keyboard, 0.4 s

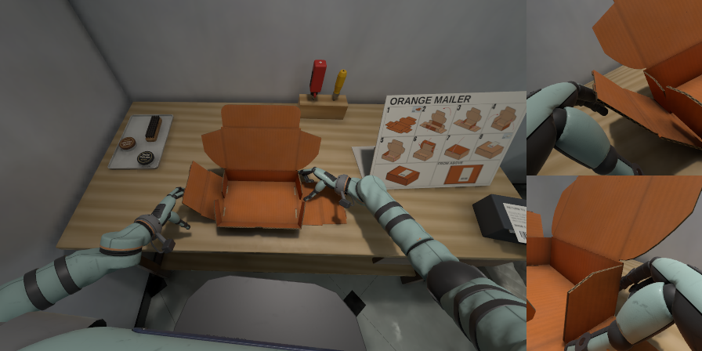R 120 628 375, -73 68 -4, -42 -41 81, 54, tips 24 -8 103, 13 80 106, 5 37 62. L -220 583 269, 39 87 30, 4 31 -95, 81, tips 12 11 103, 18 -90 104, 4 -89 105. Base. Head 5 52. Camera 654, -1 84 55, 100 1 0

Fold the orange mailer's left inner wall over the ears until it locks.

R> a2 f1 s1 q2 x16 thumb -2 1 -1 index 0 1 0 L> d54 r4 s16 i9 q10 j2 index 0 1 0
